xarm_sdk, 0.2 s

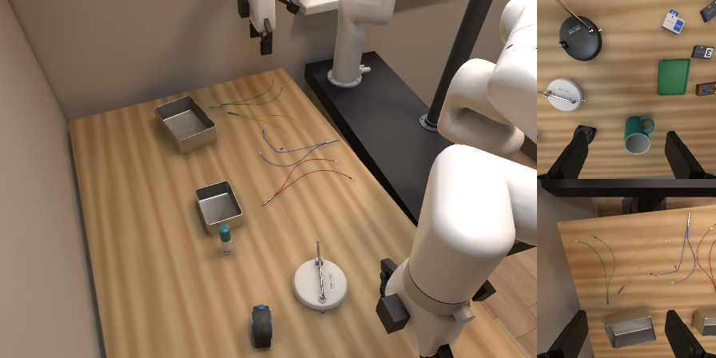R 425 -184 248, 0 0 -100, 0 100 0, 89. L 468 646 235, 0 0 -100, 0 100 0, 89. Camera 722 801 817, -21 -64 -74, -95 31 0
right.set_servo_cartesian([424.7, -184.0, 248.4, 180.0, 0.0, 180.0])
right.set_gripper_position(850)
left.set_servo_cartesian([468.1, 646.1, 234.8, 180.0, 0.0, 180.0])
left.set_gripper_position(850)

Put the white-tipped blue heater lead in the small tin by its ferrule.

pass
